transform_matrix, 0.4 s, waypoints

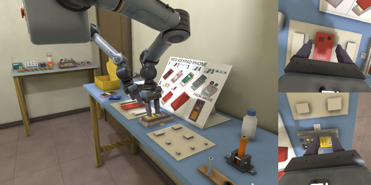R 405 -22 992, 3 -18 -98, -100 -7 -2, 43. L 454 239 977, 42 -1 -91, -1 -100 1, 79. Base. Camera -99 -756 1382, 47 83 -30, 86 -50 -2
right matrix: 0.067 -0.997 0.029 0.405 -0.981 -0.071 -0.182 -0.022 0.183 -0.016 -0.983 0.992; gripper: 0.043
left matrix: 0.906 -0.015 0.423 0.454 -0.010 -1.000 -0.013 0.239 0.423 0.007 -0.906 0.977; gripper: 0.079
base: 0.000 0.000 0.000

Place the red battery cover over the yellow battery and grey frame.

right matrix: 0.340 -0.936 0.092 0.403 -0.913 -0.352 -0.206 -0.057 0.225 -0.014 -0.974 1.003; gripper: 0.083
left matrix: 0.906 -0.015 0.422 0.454 -0.010 -1.000 -0.013 0.239 0.423 0.007 -0.906 0.976
